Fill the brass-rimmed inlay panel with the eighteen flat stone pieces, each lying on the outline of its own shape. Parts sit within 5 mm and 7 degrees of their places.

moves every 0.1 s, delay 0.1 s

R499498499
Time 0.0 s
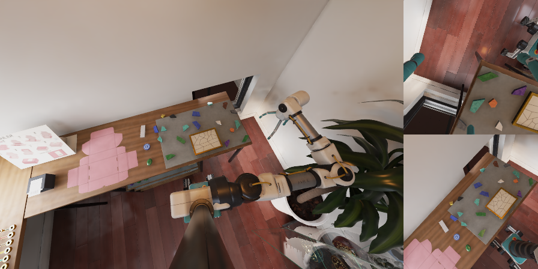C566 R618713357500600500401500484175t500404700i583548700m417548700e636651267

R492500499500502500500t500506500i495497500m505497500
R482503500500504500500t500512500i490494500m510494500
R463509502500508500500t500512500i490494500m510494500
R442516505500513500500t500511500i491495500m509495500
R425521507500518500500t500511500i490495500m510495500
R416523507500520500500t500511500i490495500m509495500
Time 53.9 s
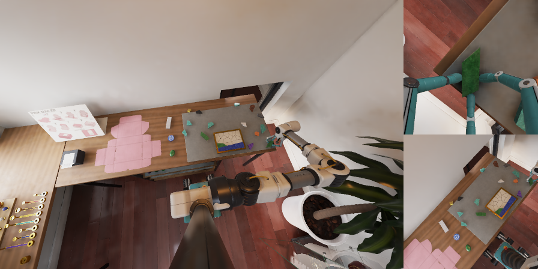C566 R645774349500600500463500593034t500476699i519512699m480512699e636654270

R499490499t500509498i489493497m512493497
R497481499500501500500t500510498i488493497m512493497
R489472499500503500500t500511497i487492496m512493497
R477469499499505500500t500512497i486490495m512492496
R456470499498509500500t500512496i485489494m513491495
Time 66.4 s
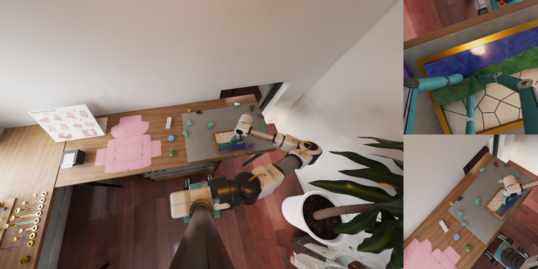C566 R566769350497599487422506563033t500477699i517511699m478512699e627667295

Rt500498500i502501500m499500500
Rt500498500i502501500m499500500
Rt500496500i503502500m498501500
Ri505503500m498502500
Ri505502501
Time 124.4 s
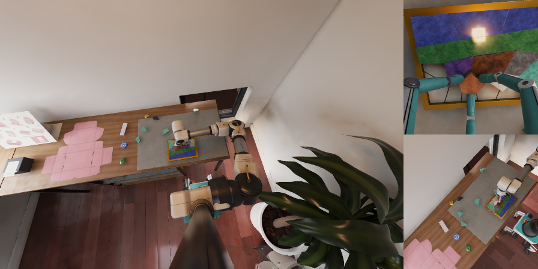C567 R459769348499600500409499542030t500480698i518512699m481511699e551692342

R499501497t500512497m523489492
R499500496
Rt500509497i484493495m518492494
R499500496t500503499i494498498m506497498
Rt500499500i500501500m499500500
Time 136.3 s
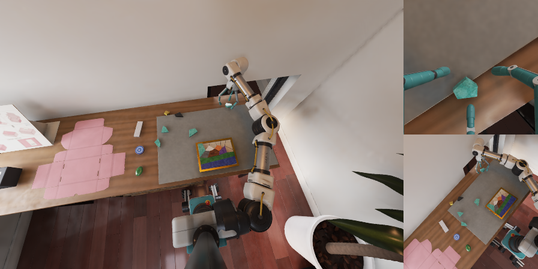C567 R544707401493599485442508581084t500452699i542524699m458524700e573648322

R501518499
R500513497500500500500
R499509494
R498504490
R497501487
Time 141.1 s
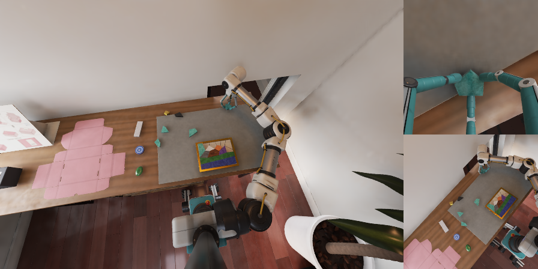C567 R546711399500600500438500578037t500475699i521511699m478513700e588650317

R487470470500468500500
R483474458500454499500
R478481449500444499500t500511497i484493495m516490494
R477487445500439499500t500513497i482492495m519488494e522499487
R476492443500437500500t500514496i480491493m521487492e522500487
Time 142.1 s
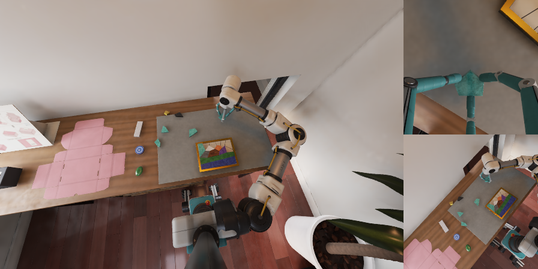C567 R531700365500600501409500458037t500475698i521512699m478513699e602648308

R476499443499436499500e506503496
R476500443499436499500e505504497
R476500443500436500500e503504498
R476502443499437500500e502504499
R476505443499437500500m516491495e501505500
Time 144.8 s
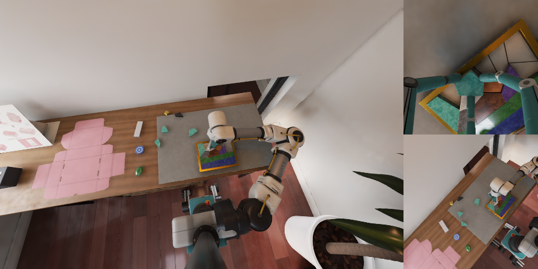C567 R515708324500600498549498413037t500475699i520512699m478513700e603653309

R502501501493500506500
R502501500494500506500
R502501499495500505500t500507498i489495497m513493496
R502501498496500503500t500502499i496498499m505498499
Rt500499500i501500500m499500500
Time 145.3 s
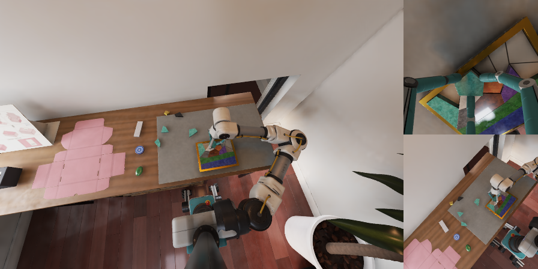C567 R515709324493599490549495413038t500474699i521512699m477513700e606655306

R500500499499500501500t500499500i501501500m499501500
R499499499t500499500i501502500m498501500
Rt500498500i501502500m498502500
Rt500497500i502502500m497502500
Rt500499500
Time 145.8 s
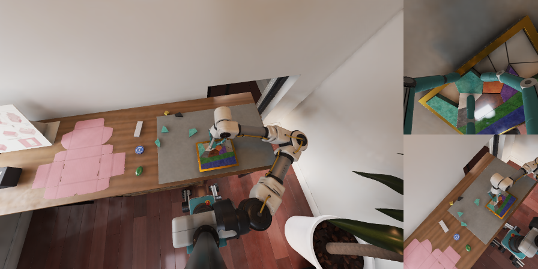C567 R515709323492599489549494413046t500471699i524514699m474515700e607656305

hold
Ri502501500
R499498499t500499500
R499489498
R499481498
R499480499
hold
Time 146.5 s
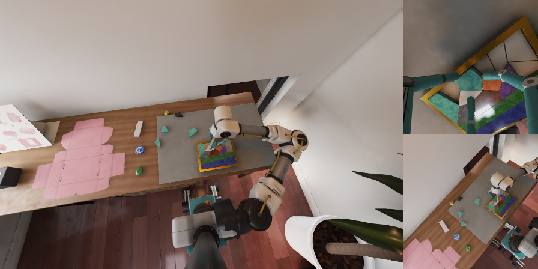C567 R515705323492599489549494413048t500470699i526515699m473516700e606654306

hold
hold
hold
hold
R493492507500503499500t500494501i506503500m495503500
R485486518499507499500t500488501i510506500m490505500
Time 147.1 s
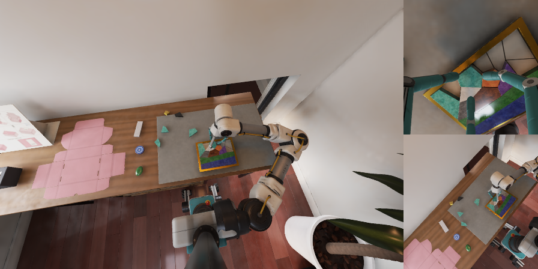C567 R515703324492599489549494413051t500469699i527516699m472516700e606653306

R471486536498515498500t500484500i514508500m486508500e468490522
R460490552498521497500t500483500i515508500m485508500
R452495563498525496500t500483500i515508500m485509500
R448498569498527496500t500489500
R447498571498528495500e432493529
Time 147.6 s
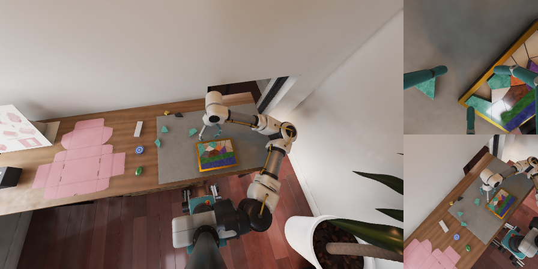C567 R501700343493599487525489404101t500443700i549528700m451529700e588650317

R447498571499528495500e428491525
R446499571499528495500e423489521
R447499571500528496500
R449501568500527496500
R452503564500526496500
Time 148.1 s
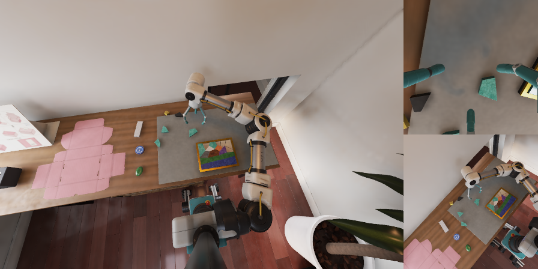C567 R482700370494599486488486402104t500442700i550529700m449529700e558646325

R458508555500523496500
R466512544500518497500
R477512530501513498500
hold
hold
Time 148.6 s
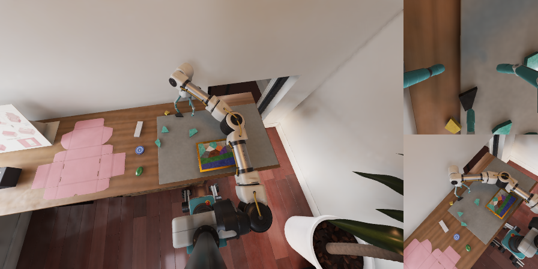C567 R470704387495599486465485407104t500442700i550529700m449529700e531645324

hold
hold
R499500499
hold
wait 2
B500505500
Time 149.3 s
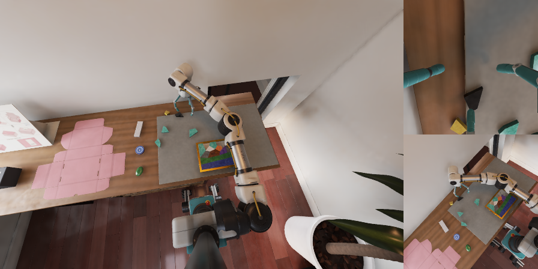C567 R470704388495599487464486408104t500442700i550529700m449529700e530645324

B500516499
B500532499
B501546498
B501556498
B501560498
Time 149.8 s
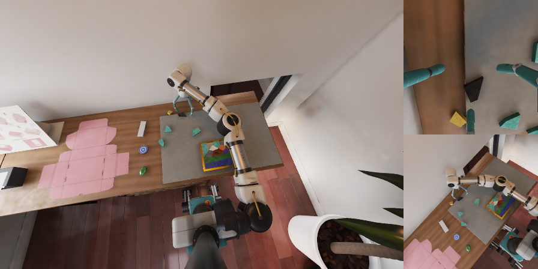C567 R466704387494599487464486408104t500442700i550529700m449529700e520645323

B501559498
B501553498
B501543498
B500530499
B500515500
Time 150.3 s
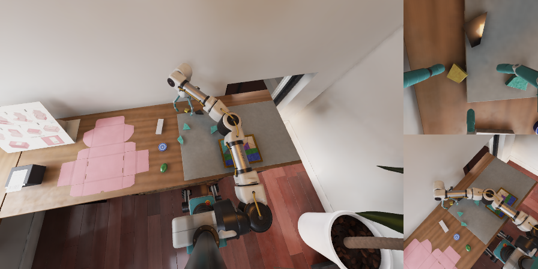C567 R471704388496599487464487408104t500442700i550529700m449529700e532645325

hold
hold
hold
hold
hold
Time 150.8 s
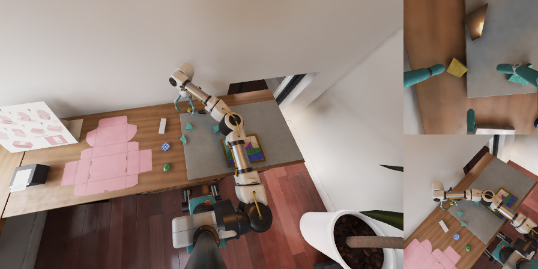C567 R471704388494599487464486408104t500442700i550529700m449529700e531645324

hold
hold
hold
hold
R500510498
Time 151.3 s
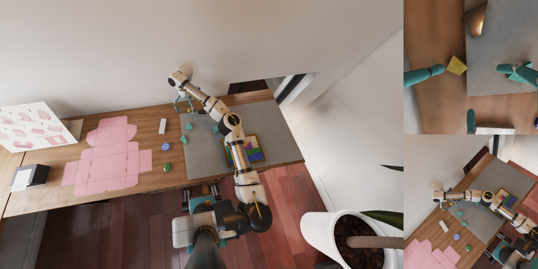C567 R470704388495599487464486408104t500442700i550529700m449529700e530645324

R500520499500499500500
R499526499
R499524499
R499518497
R499512495
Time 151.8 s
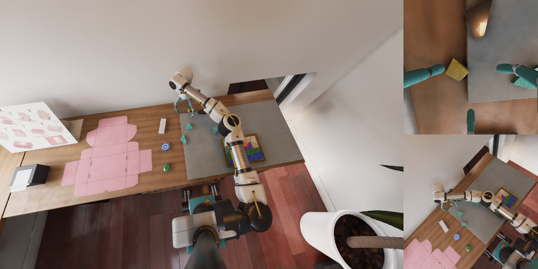C567 R470712388495599487465486407104t500442700i550529700m449529700e531650325

R500507490
R499503485
R498500481
R497499480
R497498479
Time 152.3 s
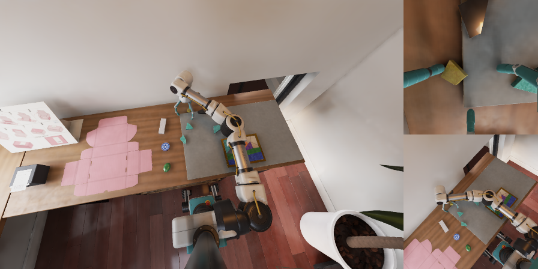C567 R469714384495599487465486407104t500441700i550529700m449529700e537652326

R497496480e513500501
R499494484
R499492489
R499488495
R499484500t500503500i498499500m502499500
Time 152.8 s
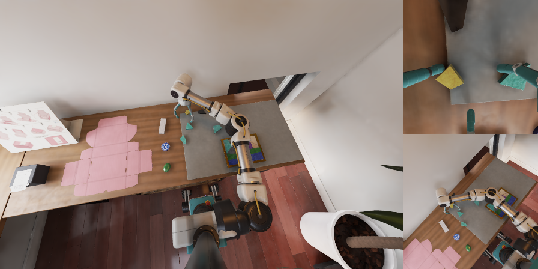C567 R469713378495599487465486407104t500441700i550529700m449529700e541651326

R501479504502501499500t500508500i493496500m507496500
R503477507504501498500t500512500i490494500m510494500
R506482511507502497500t500512500i490494500m510494500
R508489515509503496500t500512500i490494500m510494500
R508498514510503496500t500512500i490494500m510494500
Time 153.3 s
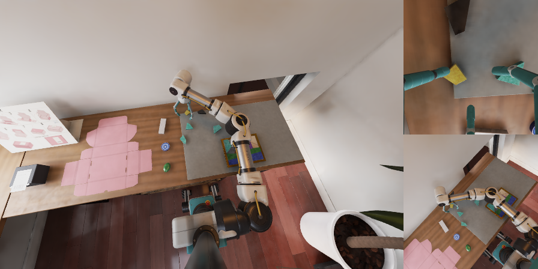C567 R470706381497600491464491407079t500455700i540523700m460523700e540647326

R507503512508502497500t500512500i489494500m511494500
R504504507506501498500t500512500i489494500m511494500
R502503503503501499500t500503499i496498499m504498499
Rt500509498i490494497m511494497
Rt500502500i498499500m503498500
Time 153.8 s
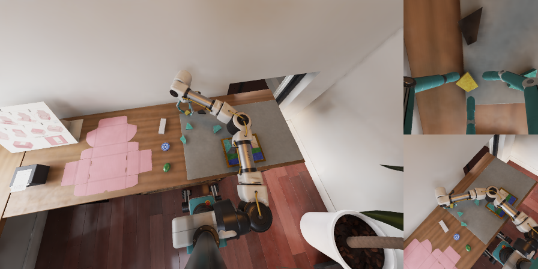C567 R472707386500600500461500408048t500470699i526515699m474515699e542648326

Rt500506499i493496499m507496499
Rt500498501i502501501m498501501
R499499499500501500500i502501501
R497500500500508500500
R495502501500516500500i501501501
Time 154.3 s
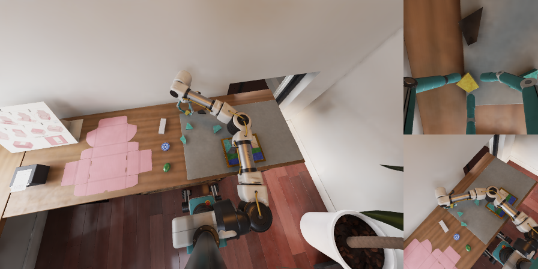C567 R472707386500600500459500409041t500473699i523513699m477513699e542648326

R493503501500523500500e489500499
R492504501500524500500
R494507501500519500500
R496509500t500502500i498499500m501499500
R498512500t500504499i494497498m504497499
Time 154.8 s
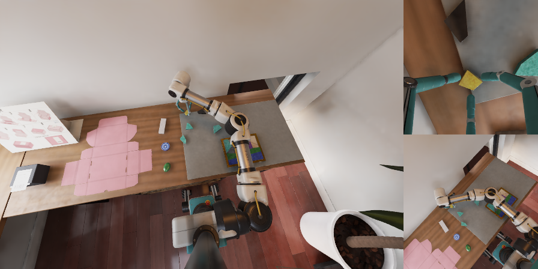C567 R470710387500600500437500422041t500474699i523513700m477513699e539649326

R499511499t500501500i498499500m501499500
R499508498t500504500i496498500m505497500
Rt500503501i498498501m502499501
Rt500504500i496498500m503498500
Rt500501500i499499500m501500500
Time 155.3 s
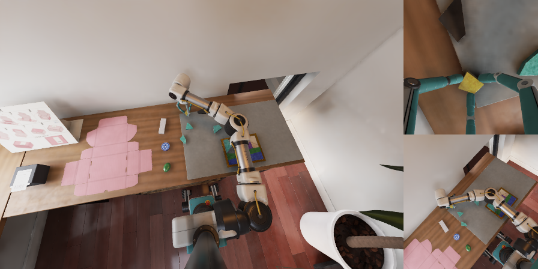C567 R470713387500600500436500423029t500479699i518510699m482510699e539650326

Rt500506498i491495497m509495497
Rt500513496i484491494m517491494
Rt500516495i479489492m521489493
R499498499t500515495m520489493
R500490499t500509497i486493495m513493495
R501481498
R509473493500498500500t500508498
R521469486500495500500
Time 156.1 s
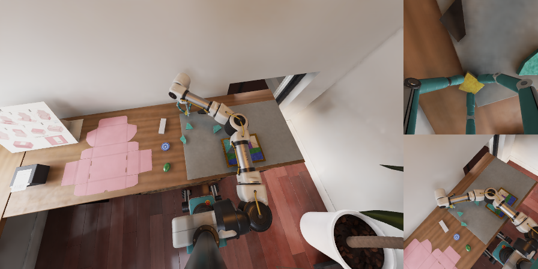C567 R470710387500600500436500423028t500480698i517510699m482510699e540649326

R541471476500490500500e554490500
R560474467500486500500e575493497
R573480459500482500500e589497491
R579485455500481500500t500510497i484492495m516492495e592502484
R581491453500480500500t500512496i482491493m518491493e590504478
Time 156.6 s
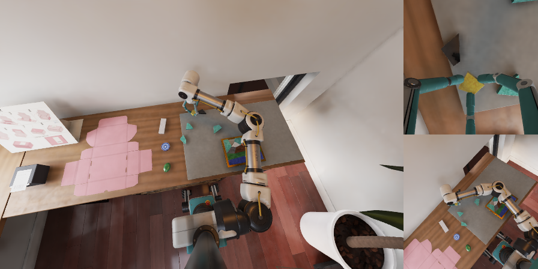C567 R489701377500600501449500414028t500480698i517510699m482510699e567646324

R581495453499480499500t500514496i480489493m520490493
R581498453499480499500i480489492
R580499453499480499500t500513496
R580499453499480499500i479489492
R580499453499480499500
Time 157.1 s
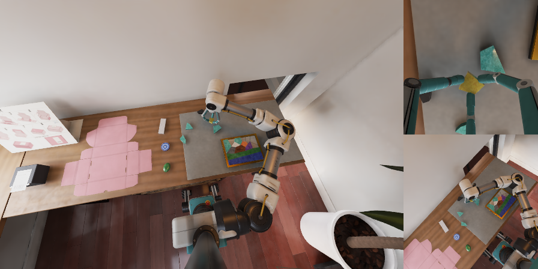C567 R519699360499600501473501404027t500481698i517510699m483510699e599649310

R581501453499480499500e571505442
R580504453499480499500e567503436
R580508453499480499500t500510497i482492494m518491494
R577511455499481499500t500507498i486493495m515493495
R565514462499484499500
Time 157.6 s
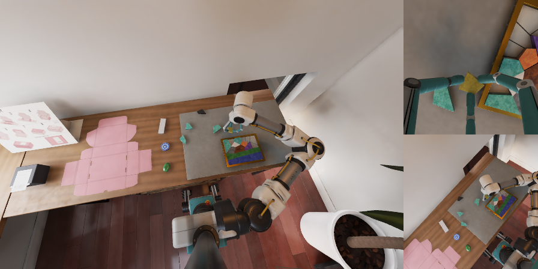C567 R550701343500600501499501400027t500481698i517511699m482510699e624651287

R550515470500488500500
R530511481t500508498i485494495
R515506490500496499500
hold
hold
